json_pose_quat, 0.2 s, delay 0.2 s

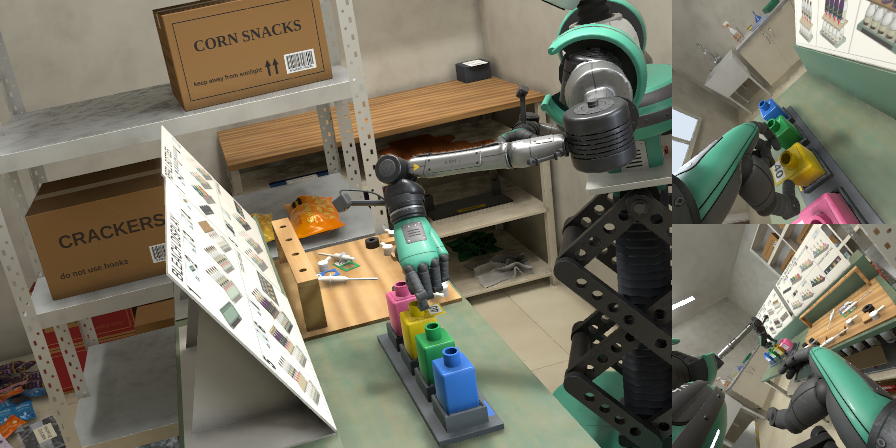R 197 -5 183, -59 80 -1, 80 59 -1, 51, tips 15 14 124, 24 80 126, 6 80 125, -10 40 66, -21 39 60. L 305 602 118, 0 -2 -100, 46 -89 2, 30, tips 16 -16 107, 16 -78 108, 6 -44 72, -10 -41 63, -22 -39 57. Base. Camera -63 1716 707, 38 -86 -34, -93 -34 -17
{"right": {"position": [0.197, -0.005, 0.183], "rotation": [0.628, -0.323, -0.634, -0.314], "gripper": 0.051, "thumb": [0.015, 0.014, 0.124], "index": [0.024, 0.080, 0.126], "middle": [0.006, 0.080, 0.125], "ring": [-0.010, 0.040, 0.066], "little": [-0.021, 0.039, 0.060]}, "left": {"position": [0.305, 0.602, 0.118], "rotation": [0.009, 0.972, 0.236, -0.003], "gripper": 0.030, "thumb": [0.016, -0.016, 0.107], "index": [0.016, -0.078, 0.108], "middle": [0.006, -0.044, 0.072], "ring": [-0.010, -0.041, 0.063], "little": [-0.022, -0.039, 0.057]}, "base": [0.000, 0.000, 0.000]}

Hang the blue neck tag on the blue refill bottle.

{"right": {"thumb": [0.015, 0.013, 0.124], "middle": [0.006, 0.079, 0.125]}, "left": {"position": [0.345, 0.541, 0.142], "rotation": [0.005, 1.000, 0.012, -0.004], "gripper": 0.029, "thumb": [0.015, -0.016, 0.107], "middle": [0.006, -0.044, 0.074], "ring": [-0.010, -0.041, 0.065], "little": [-0.021, -0.039, 0.059]}}
